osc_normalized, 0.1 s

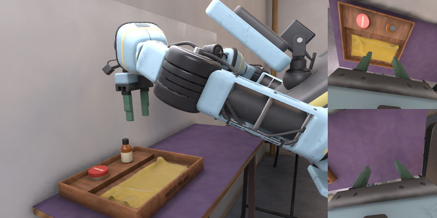R 437 -310 152, 0 0 -100, -25 -97 0, 70. L 594 101 190, -1 0 -100, -26 -97 0, 58. Base. Camera 289 733 327, 33 -93 -18, -94 -32 -6

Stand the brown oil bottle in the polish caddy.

[0.000, 0.000, 0.000, 0.000, 0.000, 0.000, -0.27, 0.000, 0.000, 0.000, 0.000, 0.000, 0.000, -0.06, 0.000, 0.000, 0.000]
